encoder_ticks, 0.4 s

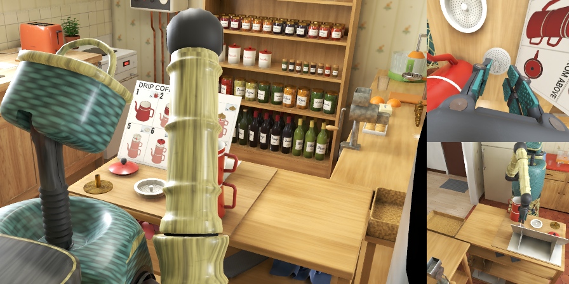R joints 150 -8 11 89 2 -61 -57, 778 -43 133, -1 0 -100, 94 -35 -1, 34. Torso joints 448. Base. Camera -508 -386 731, 90 21 -39, 24 -97 4
3755,1953,2172,3061,2070,1356,1399,34,448,0,0,2048

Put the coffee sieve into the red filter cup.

3742,1950,2174,3077,2069,1391,1402,34,448,0,0,2048
